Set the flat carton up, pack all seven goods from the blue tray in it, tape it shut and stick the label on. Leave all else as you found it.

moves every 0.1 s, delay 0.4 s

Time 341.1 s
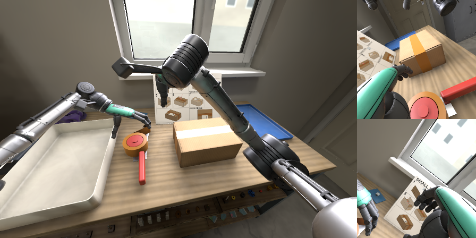C536 R488545341488592536475462589057t515510624i521583625m504583625r488584622l472585609e564566298 L455589341523595479406516470096t515527614i521380615m504380617r487380613l472384593e407558267 E488526

R549511494494483492500i500501500m500499500 L445488497513478495500t500495503i500509502m500511501r500512500l500507504e470499453
R548511494493483492500 L445491497513477495500t500491503i500509501m500512500r500512500l500508504e476499454
R548512495493483492500i500501500 L445494497512478494500t500487502i500511500m500512500r500513500l501510504e482500456
R549511495494483492500 L445496498513478494500i500510500m500512500r500512500l501511503
R549512495493483492500 L446500498513478494500t500489500i500510500m500512500r500512500l500511501
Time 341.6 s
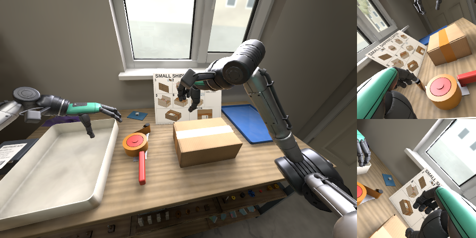C536 R512551339491597524446475581044t515519624i521577625m504579625r487580622l472582609e585569290 L428582342534594511425534443096t515515622i521401625m504400625r488401621l472400605e389561246 E488526

R548512495493484491500 L447503498513478494500t500489500i500511500m500512500r500512500l500512500
R548512495493484491500 L446506498513478495500t500488500i500511500m500512500r500512500l500511500
R548512494493483492500 L447508499513477495500t500489500i500511500m500505500r500505500l500505500
R547512494493483492500e521485482 L448509499513478495500t500489500i500506500m500505500r500504500l500505500e505515482
R544512495494484492500e522479483 L451511499512479495500t500489500i500505500m500504500
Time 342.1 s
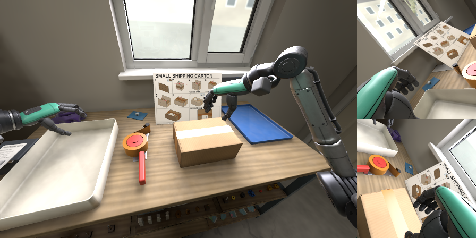C536 R541558335501599511419494559049t514515624i521579625m504579625r487580622l472582609e605568276 L395579342530581550461558429062t515496624i521418626m504421625r488422622l473419609e379561220 E488526

R539510495495487493500e520477484 L457511499510482495500t500499500m500501500l500503500
R523506497497492496500e511485491 L475508500506489497500t501492499i500507499m500504499
R508501499 L491503501t500498500i500501500m500501500
R501500500499500499500 Lt500495500
L501500500t500493499i500502499m500501500
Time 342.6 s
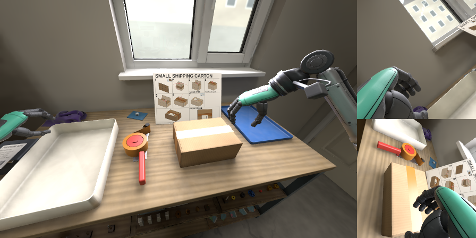C536 R563563332512599503407510534049t514515624i521579625m504579625r487580622l472582609e614562268 L370582342514567573492574434036t515481625i521429626m504430626r488430622l473427609e380567211 E488526

Lt500498500i500499500m500499500
hold
Lm500499500
B499497503
B495490513
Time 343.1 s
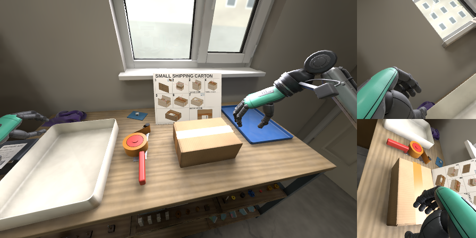C536 R567564331514599501405513530049t514515624i521579625m504579625r487580622l472582609e617558265 L365584342510564576497577436027t515474624i521433625m504432625r488430622l472428609e383572211 E488526

B490479527
B485469539
B483462547
B482460551
B482460551
B484465546
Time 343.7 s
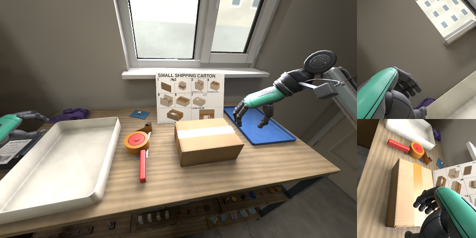C536 R567564331515599501406514530049t514515624i521579625m504579625r487580622l472582609e618558265 L366584342510564576497577436030t515476624i521431626m504431625r488430622l472428609e384572211 E488526

B487472536
B491483522
hold
hold
hold
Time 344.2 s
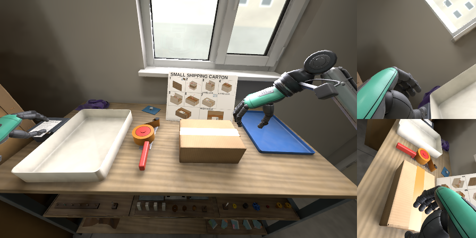C536 R567564331514599501405513530049t514515624i521579625m504579625r487580622l472582609e617558266 L365583342510564576497577436030t515476624i521431626m504431625r488430622l472428609e384572210 E488526

hold
hold
hold
hold
L499501500
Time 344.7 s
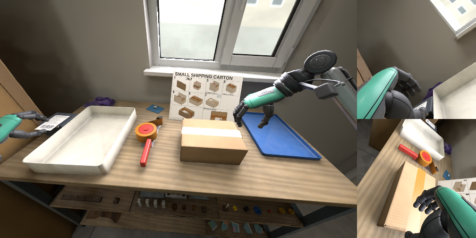C536 R567564331514599501406513530049t514515624i521579625m504579625r487580622l472582609e617558265 L366584342510564576497577436030t515476624i521431626m504431625r488430622l472428609e384572211 E488526

hold
hold
L480502495
L461507492
L458521492
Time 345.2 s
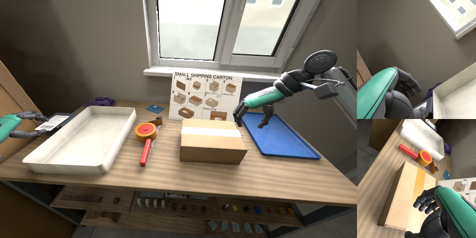C536 R567564331514599501405513530049t514515624i521579625m504579625r487580622l472582609e617558265 L365584342510564576497577436030t515476624i521431626m504431625r488430622l472428609e383572211 E488526

L466532494499500500500
L481524497
hold
L500500500
hold
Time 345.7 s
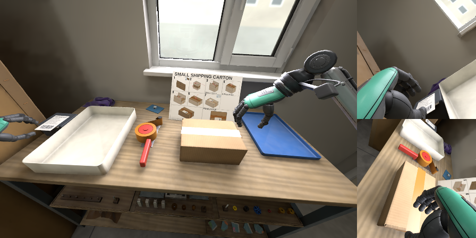C536 R567564331514599501405513530049t514515624i521579625m504579625r487580622l472582609e617558265 L353588340510564576497577436030t515476624i521431626m504431625r488430622l472428609e385575216 E488526

E501500
E517497
E546493
E581488
E611485
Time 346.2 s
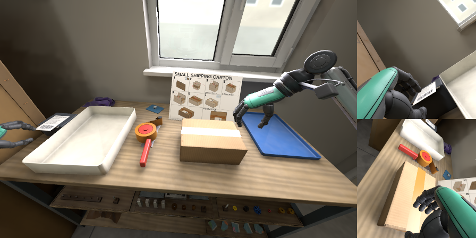C536 R567564331514599501405513530049t514515624i521579625m504579625r487580622l472582609e617558265 L348594339510564576497576436030t515476624i521431626m504431625r488430622l472428609e387577219 E488526

E628482
E630482
E615484
E586488
E550493
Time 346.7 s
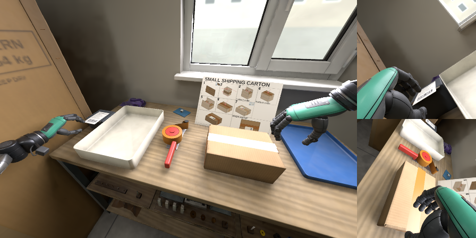C534 R593565309514599497417513554049t514515624i521579625m504579625r487580622l472582609e623559232 L385595376530564570480576439030t515476624i521431626m504431625r488430622l472428609e389578250 E504523

hold
hold
hold
hold
hold
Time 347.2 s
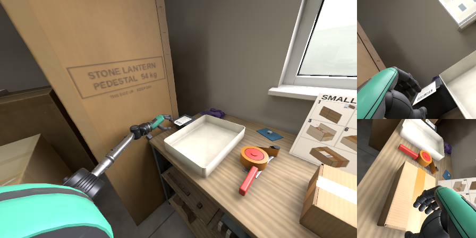C527 R623568247511599490458513590049t514515624i521579625m504579625r487580622l472582609e608562166 L481598413563564544450576459030t515476624i521431626m504431625r488430622l472428609e419580304 E536519

hold
L506503506
L513505511e518498512
L516505514e522496514
L516504514500500500500e523496514
L517503513
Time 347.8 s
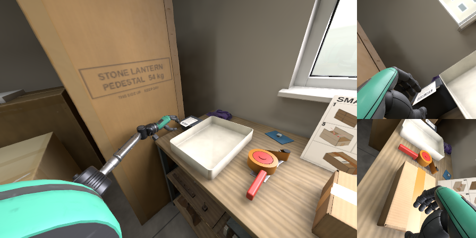C527 R624568243510599490461513591049t514515624i521579625m504579625r487580622l472582609e606562163 L486598414564564542449576460030t515476624i521431626m504431625r488430622l472428609e421580306 E538519

L516501512500500500500
L510499507
hold
hold
L499500500
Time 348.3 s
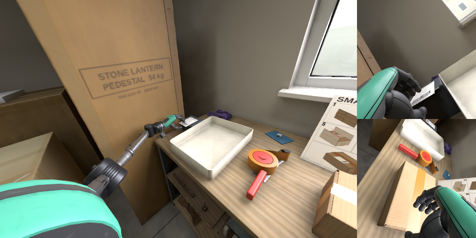C527 R624568243510599490461513591049t514515624i521579625m504579625r487580622l472582609e606562163 L495600421564564541449576460030t515476624i521431626m504431625r488430622l472428609e432579313 E538519

hold
hold
Lt500497500i500504500m500503500r500503500l500503500
Lt500495500i500506500m500505500r500505500l500505500
Lt500495500i500506500m500505500r500505500l500505500
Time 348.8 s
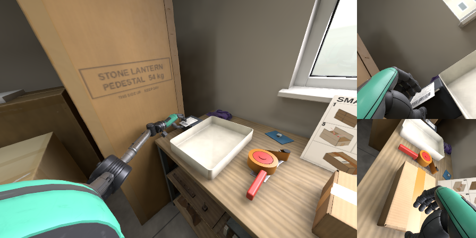C527 R624568243510599490461513591049t514515624i521579625m504579625r487580622l472582609e607562163 L497600423564564542449576460030t515476624i521431626m504431625r488430622l472428609e436578315 E538519

Lt500496500i500506500m500505500r500505500l500505500
Lt500496500i500506500m500505500r500505500l500505500
Lt500496500i500506500m500505500r500505500l500505500
Lt500496500i500507500m500505500r500505500l500505500
Lt500496500i500507500m500505500r500505500l500505500
Lt500496500i500506499m500505500r500505500l500506500
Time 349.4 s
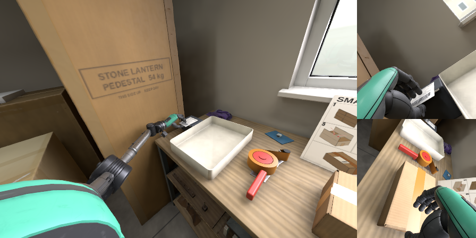C527 R624568243510599490461513591049t514515624i521579625m504579625r487580622l472582609e606562163 L497600423564564542449576460019t515470624i521438626m504436625r488436622l472434609e436578315 E538519

Lt500495500m500505500r500505500l500506500
Lt500495500i499502499m500505500r500505500l500505500
Lt500496499i499504499m500501499r500506500l500505500
Lt501489496i499508498m500503498r500506500l501505500
Lt502482493i499511496m501505497r500503499
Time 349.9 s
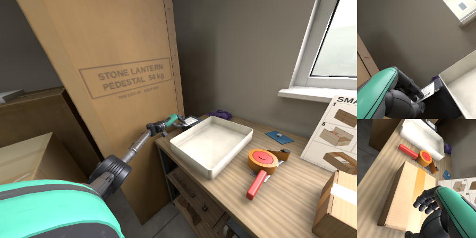C527 R624568243510599490461513591049t514515624i521579625m504579625r487580622l472582609e606562163 L497600423564564542449576460005t515465625i522446626m504444625r488444622l472442609e436578315 E538519

Lt502479492i499511495r501504498
Lt502480493i499513495m500505498r501506497
Lt502482493r501505498
Lm500506497
hold
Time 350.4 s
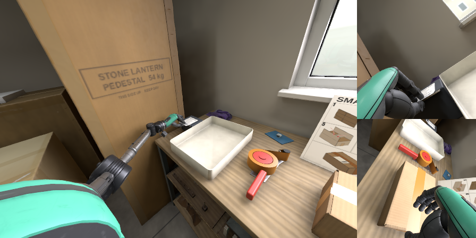C527 R624568243510599490461513591049t514515624i521579625m504579625r487580622l472582609e606562163 L497600423564564542449577461000t515463624i521449626m504447625r487449623l473450610e436578315 E538519

L500503500
L500498500
L500492500
L498488498m500504498r501505497
L496486496
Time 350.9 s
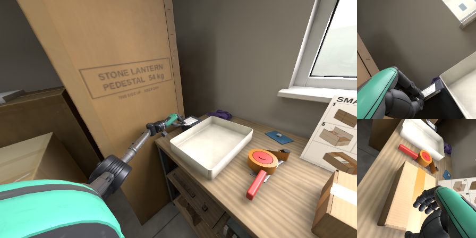C527 R624568243510599490461513591049t514515624i521579625m504579625r487580622l472582609e606562163 L497599423565564542450577461000t515461624i522449626m504447625r487449622l473451609e436578315 E538519

L494486496i498512495r500501500
L495486496
L496487496
L495486496
L491479494
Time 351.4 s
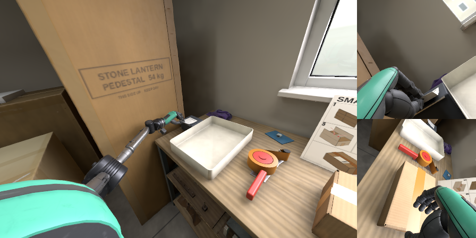C527 R624568243510599490461513591049t514515624i521579625m504579625r487580622l472582609e606562163 L496594422564564542449576460000t515460623i522450626m504448625r488454620l473451609e432577314 E538519

L487471490t502485494r500501499e474488494
L485469487e471485493
L484470487e472485492
L483472486e473485491
L483475486e475485490
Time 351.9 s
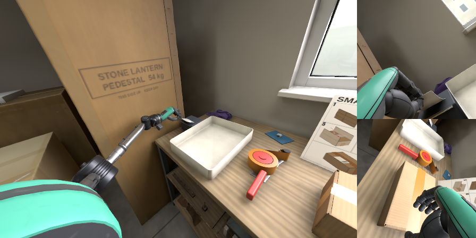C527 R624568243510599490461513591049t514515624i521579625m504579625r487580622l472582609e606562163 L492585419564565542449576460000t515459623i521450626m503448625r488453621l473451609e425575312 E538519

L489484491e485490493
L496494496e496496498
hold
hold
hold
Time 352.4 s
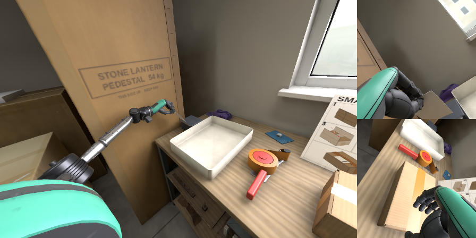C527 R624568243510599490461513591049t514515624i521579625m504579625r487580622l472582609e606562163 L483570412564565542449576460000t515459623i521450626m503448625r488454620l473451609e410567308 E538519

L500500500
L507500492500503499500
R500500500 L519499479500507498500
L528499468500511498500e496504495
L532498462500512498500e496504495
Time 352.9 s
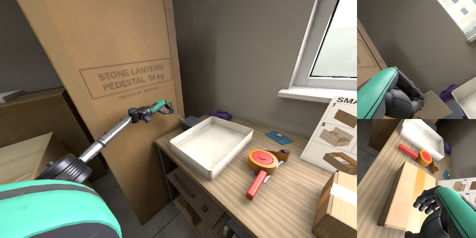C527 R624568243510599490461513591049t514515624i521579625m504579625r487580622l472582609e606562163 L483571412564565541449576460000t515459623i521450626m503448625r488454620l473451609e409566307 E538519

R500501500 L535497460500513497500e499506496
L537497458499515497500e505514497
L538498456499516497500
R500500500 L539496456499516496500
R500500500 L538494456499516496500
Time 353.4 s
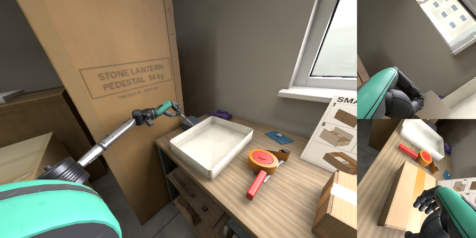C527 R624568243510599490461513591049t514515624i521579625m504579625r487580622l472582609e606562163 L496570397572562531446578468000t515459623i521450626m503448625r488454620l473451609e408568305 E538519

R499501499500500499500 L538494456499516496500e512508503
L538494456499516497500
R500500500 L538494456499516497500
L538495456499516496500
R500501500 L539494456499516496500e523511507
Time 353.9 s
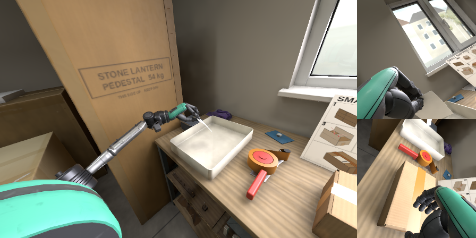C527 R624568243510599490461513591049t514515624i521579625m504579625r487580622l472582609e606562163 L517567373581558507444581483000t515459623i521450626m503448625r488454620l473451609e412575304 E538519

R500501500 L539494456500516496500e525509508
L539495456500515496500e529510507
R500500500 L539496456499515497500e533510506
R499501500 L539496456499515497500e536510505
L540498457499515497500i499513494e538509504
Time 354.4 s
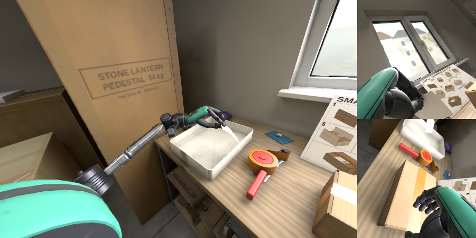C527 R624569243511599490461514591049t514515624i521579625m504579625r487580622l472582609e606562162 L540564345583552479447585500000t515459623i521450626m503448625r488454620l473451609e425581308 E538519

R500501500 L541500457499514497500e540509502
L541501457499513497500e541508500
L541503457500513497500e543506497
L541504457500512497500e545505494
R500501500500500499500 L541505457499512497500e546503492
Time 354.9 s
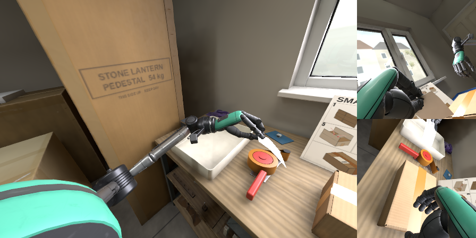C527 R623570244511599490461514591049t514515624i521579625m504579625r487580622l472582609e606563162 L562562320577546456454588513000t516460623i524451625m503447625r488454620l473451609e445586311 E538519

L542506458499512497500e547501490
L542506458500511497500e548497488
L540507460500510498500e544492487
L536507464500509498500m501506497e541490486
R499500500 L533508467500508498500e539490484
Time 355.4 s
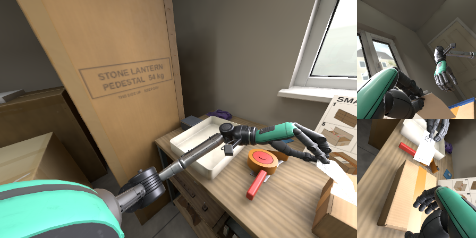C527 R624570244512599490461514591049t514515624i521579625m504579625r487580622l472582609e606562162 L581564299568542440462590521000t516460623i525452625m503447625r488454620l473451609e464588308 E538519

R499501500 L532508467500508499500e539488483
L525505475500506499500e530487487
L512502488e513492495
L502500498i495512494
hold
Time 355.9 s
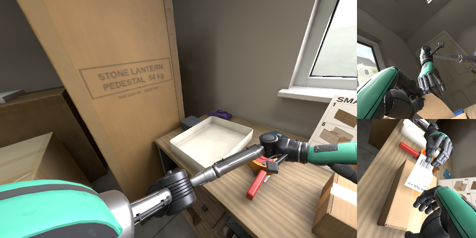C527 R623570244512599490461514591049t514515624i521579625m504579625r487580622l472582609e606563162 L603569276556539427471592527000t516460623i525452625m504447625r488454620l473451609e492583299 E538519

hold
hold
Lt503484494i493512494m501507497
hold
R500500500
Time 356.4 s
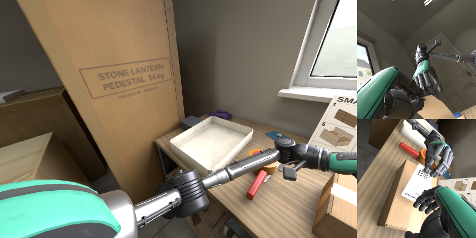C527 R624570244512599490461514591049t514515624i521579625m504579625r487580622l472582609e606563162 L606569273555539426472592528000t515461624i526453624m504447625r488454620l473451609e496581297 E538519

hold
hold
hold
Lt504484494 E494501
E474504
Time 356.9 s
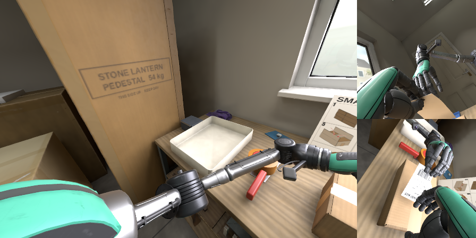C527 R624570244512599490461514591049t514515624i521579625m504579625r487580622l472582609e606563162 L606569273555539426472592528000t515461624i524452625m505447625r488454620l473451609e496581297 E538519

E444508
E411513
E382517
Lt505484494 E361520
E349522
E349522
E360521
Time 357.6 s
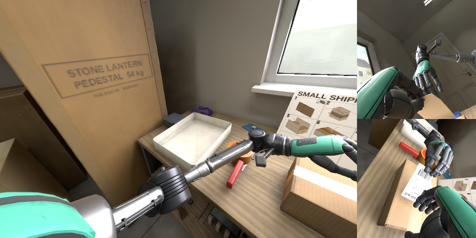C530 R618569267514599492445514582049t514515624i521579625m504579625r487580622l472582609e616562183 L595568292568539437468592522000t516461624i524452625m505447625r488454620l473451609e482580296 E527520

E381518
E410513
E445508
hold
Lt506483494m500507496
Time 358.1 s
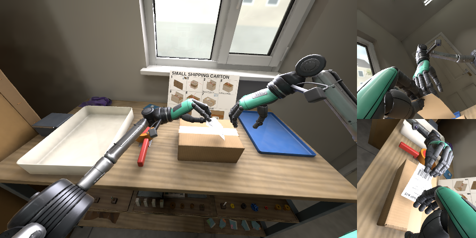C537 R557566337515599504403514521049t514515624i521579625m504579625r487580622l472582609e613559275 L522565340592539501461592494000t516461624i524452625m505448625r488454620l473451609e438577265 E483527

hold
hold
hold
hold
R494505497 L500510499496496497500
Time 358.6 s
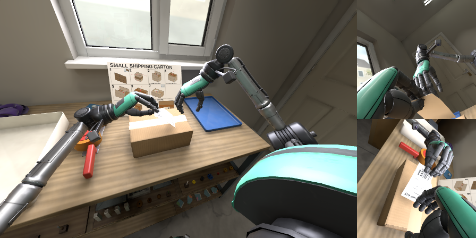C538 R519566350513599508401514490049t514515624i521579625m504579625r487580622l472582609e592558308 L486565342587539530465592482000t516461624i524452625m505448625r488454620l473451609e429576244 E464529

R488511495 L499521499493493495500
R485514494 L497525499492493498500
R485514494 L496523498493495502500
R485514494 L495522497494497507500
R485514494 L494521497495499512500
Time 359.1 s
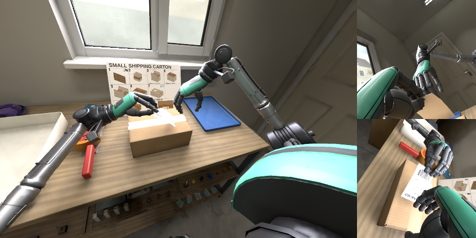C538 R518567349513599508401514490049t514515624i521579625m504579625r487580622l472582609e591559308 L485566342587538531467592479000t516460624i525452625m505448625r488454620l473451609e429578243 E464529

R485514494 L494517498494500515500e481488499
R485514494500499500500 L495514499494500515500e481485501
R488515495 L497508499496500510500
R491517496
R492518497 L499501500500500501500t506483493i495512494r501503499
